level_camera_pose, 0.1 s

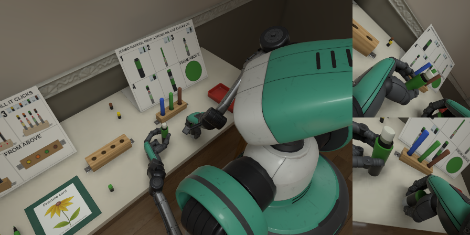R 64 834 636, 0 100 0, -46 0 89, 21, tips 15 28 124, 24 64 125, 6 64 125, -10 43 56, -22 42 51. L -58 794 605, 56 0 83, 83 0 -56, 22, tips 15 -27 124, 24 -65 125, 4 -65 125, -11 -43 56, -22 -42 51. Base. Camera 1663, -1 75 66, 100 1 0
R516709409500600500454500589021t500500500i500500500m500500500r500500500l500500500 L485698401556500583583500444022t500500500i500500500m500500500r500500500l500500500 B500500500

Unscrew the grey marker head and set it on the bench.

R516711409500600500454500589006t503521493i498489497m500490496r500499500l501500501 L486699401556501583583500444008t502462483i498520492m501519491l501500500
